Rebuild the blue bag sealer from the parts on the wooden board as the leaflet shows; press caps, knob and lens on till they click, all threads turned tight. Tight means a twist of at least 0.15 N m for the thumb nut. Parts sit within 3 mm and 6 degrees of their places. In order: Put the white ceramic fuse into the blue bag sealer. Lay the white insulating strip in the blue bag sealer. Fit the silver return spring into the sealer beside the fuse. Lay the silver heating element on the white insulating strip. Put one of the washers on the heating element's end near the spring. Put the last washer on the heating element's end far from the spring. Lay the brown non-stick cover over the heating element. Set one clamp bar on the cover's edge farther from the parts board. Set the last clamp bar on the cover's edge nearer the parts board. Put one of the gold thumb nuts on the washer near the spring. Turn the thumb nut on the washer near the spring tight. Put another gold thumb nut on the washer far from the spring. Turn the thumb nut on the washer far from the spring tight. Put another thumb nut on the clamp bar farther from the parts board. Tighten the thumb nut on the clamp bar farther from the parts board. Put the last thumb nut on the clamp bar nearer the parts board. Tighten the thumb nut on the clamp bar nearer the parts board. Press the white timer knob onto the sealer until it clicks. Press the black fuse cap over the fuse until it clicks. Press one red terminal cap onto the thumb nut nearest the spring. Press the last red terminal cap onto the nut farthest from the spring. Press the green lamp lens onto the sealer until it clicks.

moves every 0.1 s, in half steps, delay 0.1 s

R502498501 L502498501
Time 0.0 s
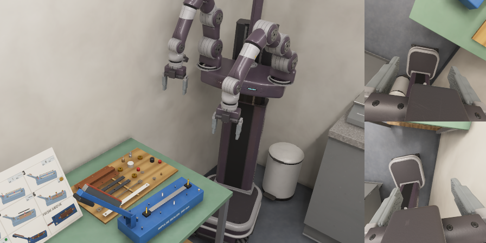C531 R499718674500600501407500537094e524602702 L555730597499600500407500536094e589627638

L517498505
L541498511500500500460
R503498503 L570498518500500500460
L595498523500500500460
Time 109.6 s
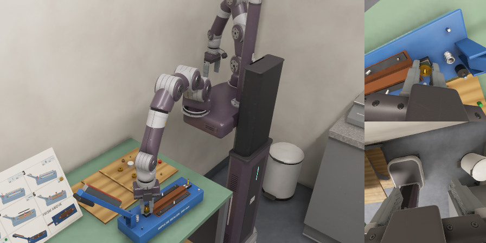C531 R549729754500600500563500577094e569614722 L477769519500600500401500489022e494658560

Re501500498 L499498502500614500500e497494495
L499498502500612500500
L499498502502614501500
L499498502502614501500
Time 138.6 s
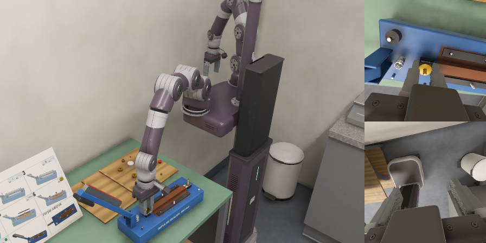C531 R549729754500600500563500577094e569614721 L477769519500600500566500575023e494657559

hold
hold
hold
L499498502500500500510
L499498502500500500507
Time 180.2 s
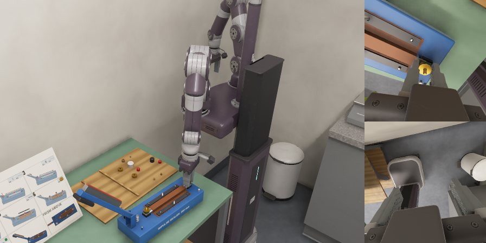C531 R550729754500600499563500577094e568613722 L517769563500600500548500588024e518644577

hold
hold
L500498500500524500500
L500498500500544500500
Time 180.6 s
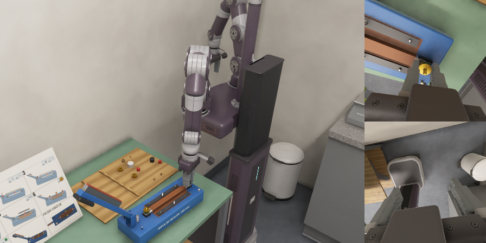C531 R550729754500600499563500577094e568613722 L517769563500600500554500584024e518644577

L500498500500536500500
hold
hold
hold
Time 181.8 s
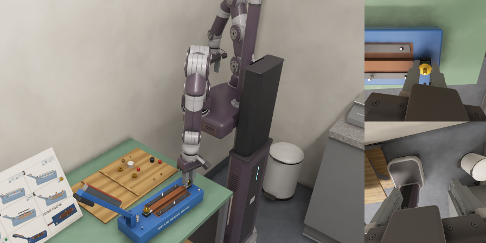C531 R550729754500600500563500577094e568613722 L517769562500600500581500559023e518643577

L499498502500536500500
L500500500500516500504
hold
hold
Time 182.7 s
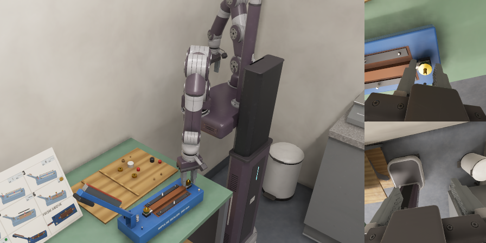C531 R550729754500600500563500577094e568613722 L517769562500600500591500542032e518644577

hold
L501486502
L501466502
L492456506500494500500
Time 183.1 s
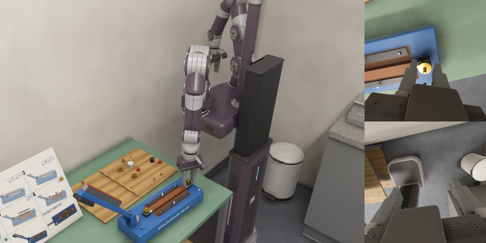C531 R549729754500600500563500577094e568613722 L517767563500600499591500541031e518643578

L478464513502484501500
L461480521502474501500
L450494524500466500500
L445504527500462500503
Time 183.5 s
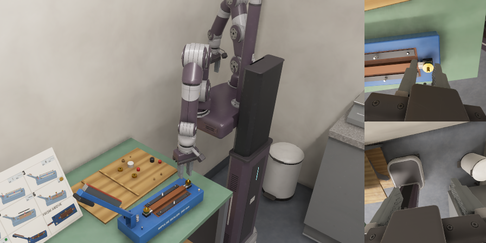C531 R550729754500600500563500577094e568613722 L511761565500600500585500553031e516637583

L442508526500462500500
L439510528500462500500
L437510529499462502500
L436512531499462502500
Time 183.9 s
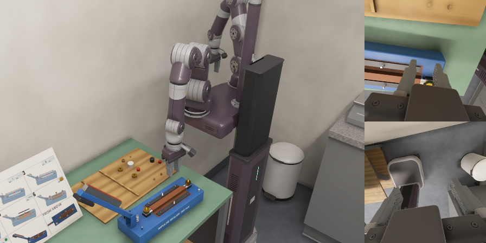C531 R549729754500600500563500577094e568613722 L499763571501600499567500574034e507637586

L436512531500460500500
L438512531502460501500
L438512531499462502500
L440512532499462502500
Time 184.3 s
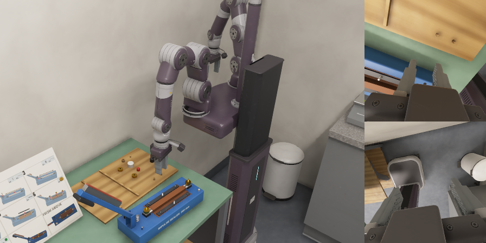C531 R549729754500600500563500577094e568613722 L486765577501600500543500590034e496640589

L440512534499462502500
L440512534499462502500
L438514533501460502500
L438514531502460501500
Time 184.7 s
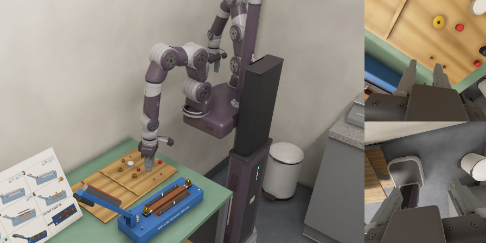C531 R549729754500600500563500577094e568613722 L473768584500600499517501598034e487642594

L438512531500462500500
L438512531499462502500
L440512534499460502500
L440512532501462502500
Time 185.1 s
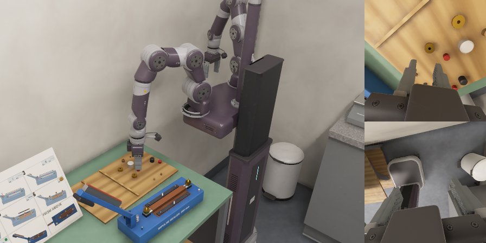C531 R549729754500600500563500577094e568613722 L459771591501600499485501599034e476647601

L438512531501462502500
L440512532502462501500
L442512530500462500500
L447510528499466502500
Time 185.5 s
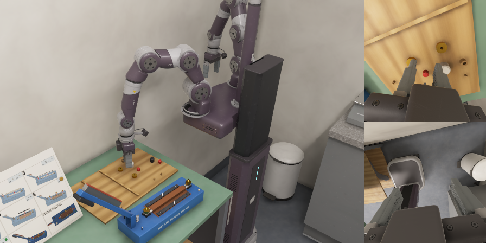C531 R549729754500600499563500577094e568613722 L447773597501600500462501593034e471650605

L459508522499472502500
L474504514501482502500
hold
hold
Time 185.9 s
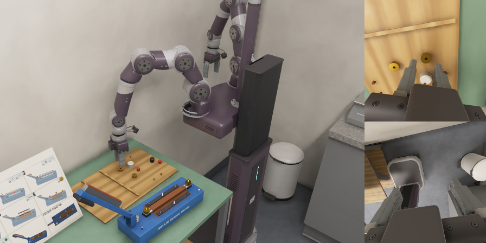C531 R549729754501600499563500577094e568613722 L440775601500600500446500584034e466653609

hold
hold
hold
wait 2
L502514501
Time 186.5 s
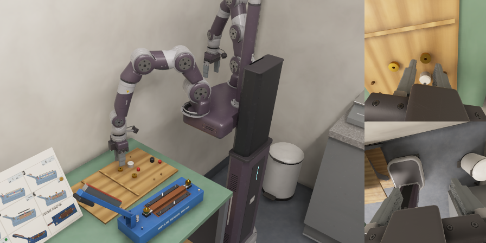C531 R549729754501600499563500577094e568613722 L440775601500600500447500585034e466653609

L502530501
L500536500
L500532500
L500524500
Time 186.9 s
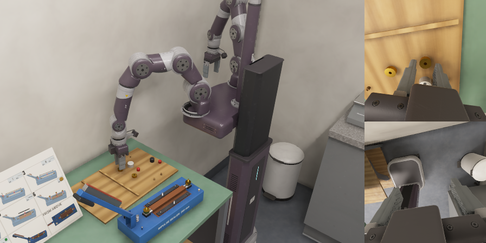C531 R549729754500600499563500577094e568613722 L440781601500600500447500585034e464658608

L502518501
hold
hold
hold
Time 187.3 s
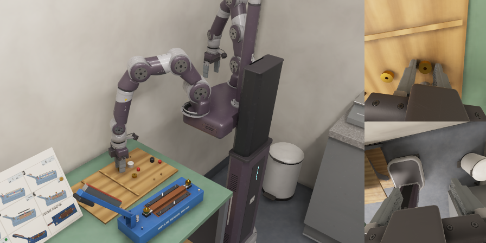C531 R549729754500600499563500577094e568613722 L440785601500600500447500585034e462661608

L502498499500500500495
hold
L500498500500500500495
hold
L502498501500500500495
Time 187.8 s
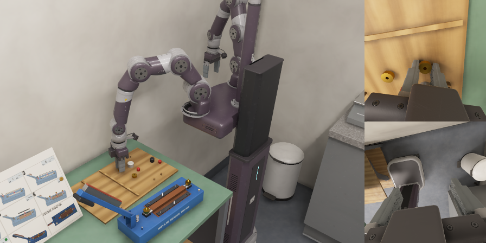C531 R549729754501600499563500577094e568613722 L440785601500600500447500585024e462661608

hold
hold
hold
L502498501499500502495
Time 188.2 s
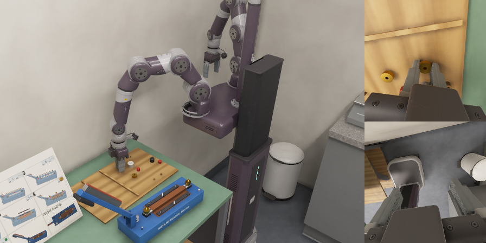C531 R549729754501600499563500577094e568613722 L440785601500600500447500585023e462661608

hold
hold
hold
L508482494
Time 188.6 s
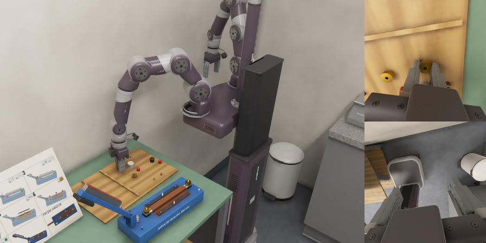C531 R549729754501600499563500577094e568613722 L440785601500600500447500585022e462661608

L517466484500496500500
L536462466500492500500
L553466446501488498500
L568470431501484498500
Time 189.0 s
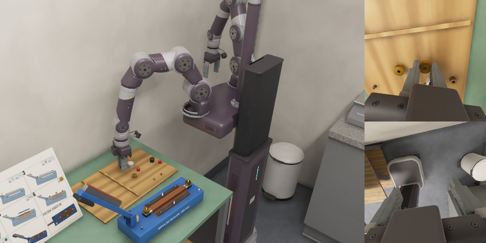C531 R549729754501600499563500577094e568613722 L444779596499600500444500583022e466656605

L575470427498482499500
L577472425498482499500
L575472425499482498500
L575472425501482498500
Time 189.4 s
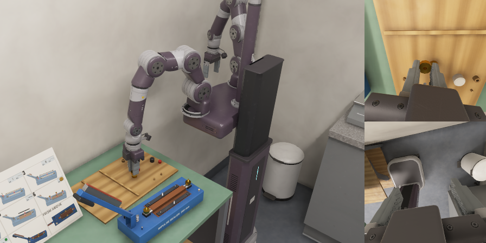C531 R549729754501600499563500577094e568613722 L459773581499600500434499575022e476650595

Re499500502 L574472424498484499500e564480461
L575472425498484499500
L575472425499482498500
L575474425499482498500
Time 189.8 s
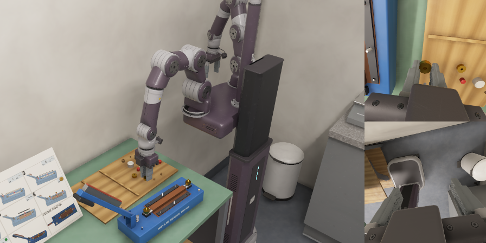C531 R549729754500600499563500577094e568613722 L476767563499600500424499565022e492644584

L574476424499482498500
L576476423501482498500
L575478425501482498500
L570482429499484498500
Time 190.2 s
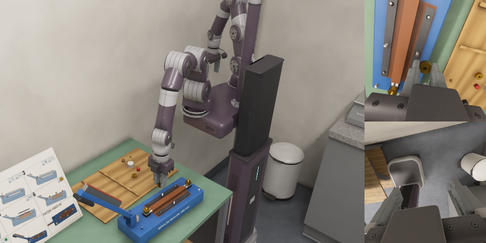C531 R549729754500600499563500577094e568613722 L490762549499600501417499556022e501643579

L562486436499486498500
L549490449498490499500
L536494464498492499500
L519496482
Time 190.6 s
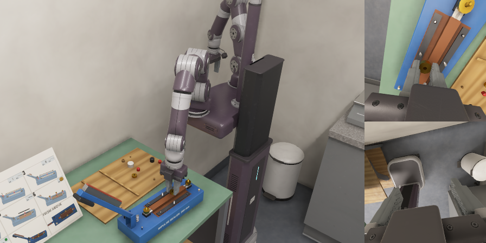C531 R550729754500600499563500577094e568613722 L502760537499600500412499548022e510643573

hold
L500498500
hold
hold
hold
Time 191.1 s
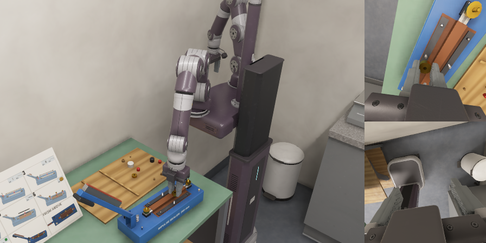C531 R549729754500600500563500577094e568613722 L503760535500600500412500547022e511644572

L499498502
L498498501
hold
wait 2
L499512502500498500500
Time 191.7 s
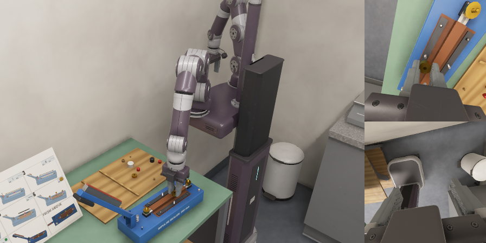C531 R549729754500600500563500577094e568613722 L503760535500600500412500547022e511644572

L499526502
L500528500
L501520502
L501514502
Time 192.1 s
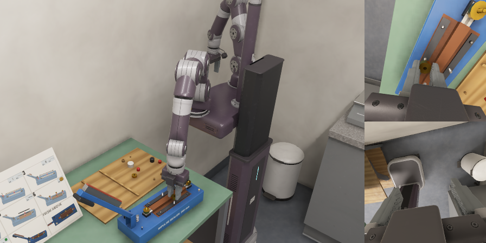C531 R549729754500600500563500577094e568613722 L503765535500600500411500546022e511647570

L501512502
L499508502
L499506502
L499506502
